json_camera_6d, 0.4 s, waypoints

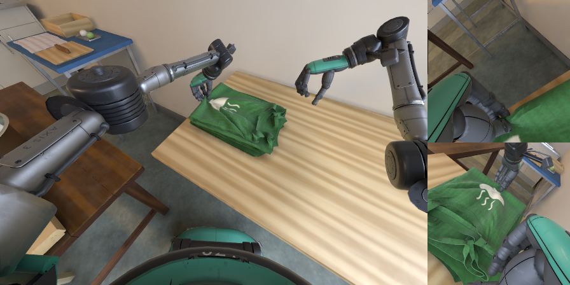R 313 -171 507, -16 63 76, -92 -37 11, 21, tips 35 0 123, 19 30 114, 5 42 119, -13 48 122, -27 50 109. L -36 -209 640, 12 57 81, 83 39 -39, 0, tips 15 -36 126, 22 -52 126, 4 -51 126, -12 -47 122, -27 -49 109. Base. Head 3 46. Camera 1264, -1 -58 -81
{"right": {"position": [0.313, -0.171, 0.507], "rotation": [-0.348, 0.684, -0.641, -0.923, -0.370, 0.106], "gripper": 0.021, "thumb": [0.035, 0.000, 0.123], "index": [0.019, 0.030, 0.114], "middle": [0.005, 0.042, 0.119], "ring": [-0.013, 0.048, 0.122], "little": [-0.027, 0.050, 0.109]}, "left": {"position": [-0.036, -0.209, 0.640], "rotation": [0.541, -0.724, 0.428, 0.833, 0.392, -0.391], "gripper": 0.000, "thumb": [0.015, -0.036, 0.126], "index": [0.022, -0.052, 0.126], "middle": [0.004, -0.051, 0.126], "ring": [-0.012, -0.047, 0.122], "little": [-0.027, -0.049, 0.109]}, "base": [0.000, 0.000, 0.000], "head": [0.051, 0.798]}

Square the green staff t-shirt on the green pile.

{"right": {"position": [0.313, -0.171, 0.508], "rotation": [-0.348, 0.684, -0.641, -0.923, -0.370, 0.106], "gripper": 0.021, "thumb": [0.035, 0.000, 0.123], "index": [0.019, 0.030, 0.113], "middle": [0.005, 0.042, 0.119], "ring": [-0.013, 0.048, 0.122], "little": [-0.027, 0.050, 0.109]}, "left": {"position": [-0.042, -0.212, 0.644], "rotation": [0.542, -0.724, 0.428, 0.833, 0.393, -0.390], "gripper": 0.000, "thumb": [0.016, -0.057, 0.119], "index": [0.020, -0.041, 0.122], "middle": [0.004, -0.047, 0.124], "ring": [-0.012, -0.048, 0.122], "little": [-0.028, -0.050, 0.109]}, "base": [0.000, 0.000, 0.000], "head": [0.050, 0.798]}
